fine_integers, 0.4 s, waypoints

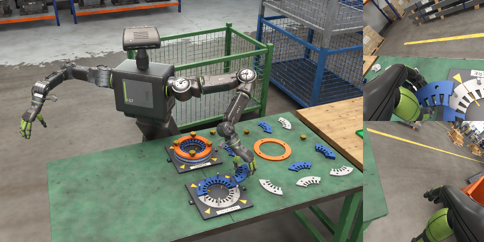R 332 -482 170, 0 0 -100, 99 -17 0, 96, tips 15 -12 123, 21 106 124, 4 106 125, -13 107 122, -28 104 102. L 242 584 106, 9 0 -100, -11 -99 -1, 42, tips 15 -18 124, 21 -75 126, 4 -75 126, -13 -72 122, -28 -71 109. Base. Camera 1580 771 1217, -80 -29 -53, -33 94 -1
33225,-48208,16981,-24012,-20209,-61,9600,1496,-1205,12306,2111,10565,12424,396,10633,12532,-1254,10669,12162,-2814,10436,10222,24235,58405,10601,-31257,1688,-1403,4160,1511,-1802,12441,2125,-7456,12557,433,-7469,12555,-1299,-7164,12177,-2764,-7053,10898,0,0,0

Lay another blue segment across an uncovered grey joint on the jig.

33316,-48223,16940,-24010,-20208,-82,9600,1492,-1200,12307,2113,10562,12425,393,10631,12533,-1256,10666,12164,-2816,10434,10224,33148,56341,10066,-31181,2348,-1387,2663,1586,-4173,11851,2033,-6139,12293,464,-6754,12353,-1256,-6743,12086,-2758,-7038,10896,6,1,-4
